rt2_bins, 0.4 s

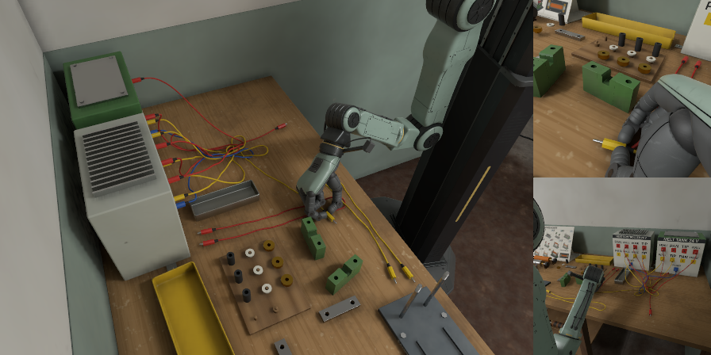R 405 234 -1, -18 42 -89, 92 39 0, 0, tips 24 40 128, 25 65 130, 8 52 79, -14 49 71. Base. Camera 647 813 827, -10 -66 -74, -99 15 -1

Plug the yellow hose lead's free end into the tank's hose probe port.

0 144 108 164 133 131 109 255 128 130 127 128 125 127 128 129 127 128 129 126 128 128 128
